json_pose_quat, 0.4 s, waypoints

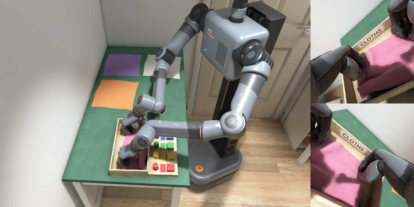R 594 38 27, -13 7 -99, 90 -41 -14, 7, tips 17 35 124, 25 58 125, 6 58 125, -14 59 121. L 656 191 28, -13 6 -99, -90 41 14, 15, tips 16 -31 124, 25 -63 125, 6 -63 125, -14 -63 121. Base. Camera 791 799 1051, -28 -64 -72, -92 40 0
{"right": {"position": [0.594, 0.038, 0.027], "rotation": [0.063, -0.838, -0.540, 0.034], "gripper": 0.007, "thumb": [0.017, 0.035, 0.124], "index": [0.025, 0.058, 0.125], "middle": [0.006, 0.058, 0.125], "ring": [-0.014, 0.059, 0.121]}, "left": {"position": [0.656, 0.191, 0.028], "rotation": [0.038, 0.541, -0.838, -0.060], "gripper": 0.015, "thumb": [0.016, -0.031, 0.124], "index": [0.025, -0.063, 0.125], "middle": [0.006, -0.063, 0.125], "ring": [-0.014, -0.063, 0.121]}, "base": [0.000, 0.000, 0.000]}

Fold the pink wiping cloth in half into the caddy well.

{"right": {"position": [0.597, 0.037, 0.025], "rotation": [0.064, -0.838, -0.540, 0.035], "index": [0.024, 0.059, 0.125], "ring": [-0.014, 0.058, 0.121]}, "left": {"position": [0.660, 0.189, 0.026], "gripper": 0.017, "thumb": [0.017, -0.032, 0.124], "index": [0.025, -0.065, 0.125], "ring": [-0.014, -0.062, 0.121]}}
